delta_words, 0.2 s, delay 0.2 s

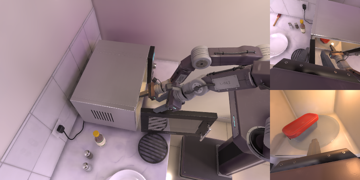R -21 1009 627, -85 53 2, 3 0 100, 0. L 81 739 406, -54 83 15, 28 0 96, 49. Camera 1026, -3 83 56, 100 4 0

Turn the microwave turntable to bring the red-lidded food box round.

R left 10 down 2 away 48 tipaway 0 L left 1 away 1 tipaway 0
